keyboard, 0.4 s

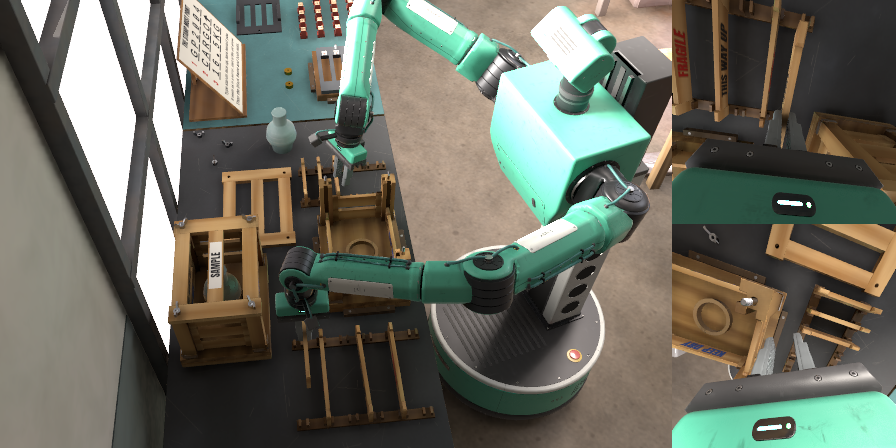R -7 1317 1232, -13 99 -9, -56 0 83, 28. L -92 1350 786, 1 99 -14, -100 -1 -10, 8. Base. Camera 1472, -1 77 63, 100 2 0

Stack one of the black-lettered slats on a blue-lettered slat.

R> a8 f19 w42 k1 q31 j1 L> d16 r48 w80 x8
